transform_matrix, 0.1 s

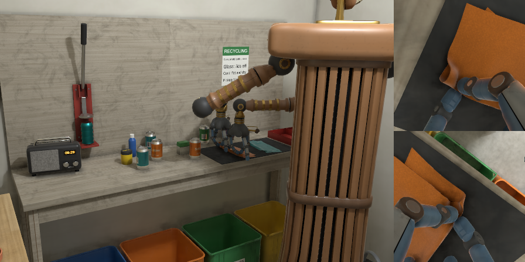R 314 452 31, -1 0 -100, -52 86 0, 0, tips 0 -16 175, 115 0 177, 1 2 172, -115 0 177. L 454 575 31, 0 0 -100, 42 -91 0, 0, tips 0 10 176, 129 0 171, 0 -9 175, -115 0 177. Base. Camera -1853 336 739, 95 16 -26, 17 -99 1
right matrix: -0.857 -0.515 -0.006 0.314 -0.515 0.857 -0.004 0.452 0.007 -0.001 -1.000 0.031; gripper: 0.000; thumb: 0.000 -0.016 0.175; index: 0.115 0.000 0.177; middle: 0.001 0.002 0.172; ring: -0.115 0.000 0.177
left matrix: 0.908 0.418 -0.002 0.454 0.418 -0.908 0.000 0.575 -0.002 -0.001 -1.000 0.031; gripper: 0.000; thumb: 0.000 0.010 0.176; index: 0.129 0.000 0.171; middle: 0.000 -0.009 0.175; ring: -0.115 0.000 0.177
base: 0.000 0.000 0.000

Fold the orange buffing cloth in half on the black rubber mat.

right matrix: -0.857 -0.515 -0.006 0.315 -0.515 0.857 -0.004 0.452 0.007 0.000 -1.000 0.034; gripper: 0.010; thumb: 0.000 -0.023 0.176; index: 0.130 0.000 0.169; middle: 0.000 0.016 0.176; ring: -0.132 0.000 0.168
left matrix: 0.908 0.418 -0.002 0.454 0.418 -0.908 -0.001 0.575 -0.002 0.000 -1.000 0.034; gripper: 0.006; thumb: 0.000 0.019 0.177; index: 0.138 0.000 0.164; middle: 0.000 -0.017 0.176; ring: -0.132 0.000 0.168
